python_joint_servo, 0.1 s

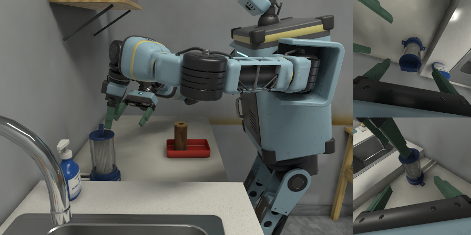R joints 62 12 -52 96 -132 63 3, 529 80 1037, 42 68 -60, 85 -53 -1, 110. L joints 105 37 -88 89 -98 84 -125, 564 195 1084, 25 -3 -97, -3 100 -4, 110. Torso joints 501. Base. Camera 366 1025 1369, -1 -95 -32, -100 1 1
right.servo_j([1.076, 0.216, -0.905, 1.683, -2.309, 1.093, 0.056])
right.gripper.move(0.110)
left.servo_j([1.830, 0.640, -1.531, 1.559, -1.707, 1.468, -2.178])
left.gripper.move(0.110)
torso.move(0.501)
base.move(0.000, 0.000, 0.000)

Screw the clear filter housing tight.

right.servo_j([1.078, 0.215, -0.905, 1.684, -2.310, 1.094, 0.057])
left.servo_j([1.846, 0.751, -1.552, 1.798, -1.825, 1.389, -2.031])
